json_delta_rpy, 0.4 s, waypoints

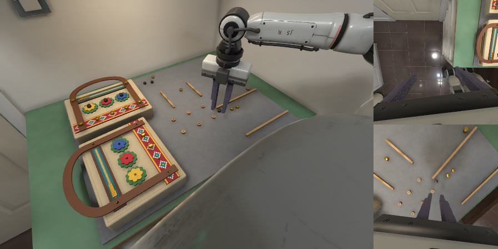R 394 -433 73, 0 1 -100, -91 -40 0, 26. L 380 300 247, 0 0 -100, 0 -100 0, 128. Base. Head -41 48. Camera 129 -52 488, 50 -44 -75, -66 -75 0

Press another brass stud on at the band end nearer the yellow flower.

{"right": {"position": {"x": -8.8, "y": -103.0, "z": -18.5}, "rotation": {"roll": -0.5, "pitch": 0.0, "yaw": -16.9}}, "left": {"position": {"x": 0.1, "y": 0.2, "z": -0.2}, "rotation": {"roll": 0.1, "pitch": 0.0, "yaw": 0.0}}, "base": {"forward": -0.1, "left": 0.0, "turn_left": 0.0}, "head": {"pan": 0.1, "tilt": 0.0}}
